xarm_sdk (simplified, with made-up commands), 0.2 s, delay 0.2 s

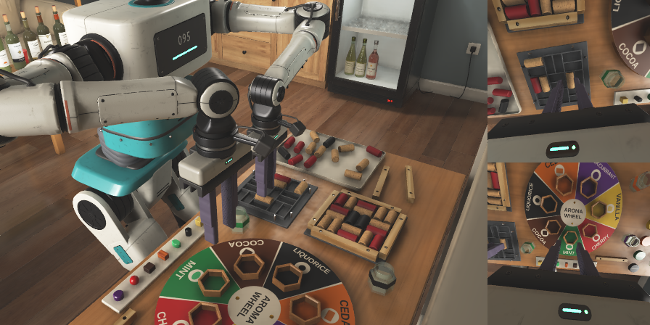R 400 -300 167, 0 0 -100, -17 -99 0, 40. L 361 -11 50, 1 0 -100, -9 -100 0, 28. Base. Camera 688 -773 668, -38 75 -55, 89 45 -1
right.set_servo_cartesian([400.0, -300.4, 167.0, 179.8, 0.0, -9.7])
right.set_gripper_position(263)
left.set_servo_cartesian([361.1, -10.7, 49.6, -180.0, -0.4, -4.9])
left.set_gripper_position(183)
base.move(0.0, 0.0, 0.0)

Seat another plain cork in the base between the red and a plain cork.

right.set_servo_cartesian([400.3, -300.1, 166.7, 179.8, 0.0, -9.7])
left.set_servo_cartesian([376.7, 67.5, 65.3, -180.0, 0.1, -4.4])
left.set_gripper_position(348)
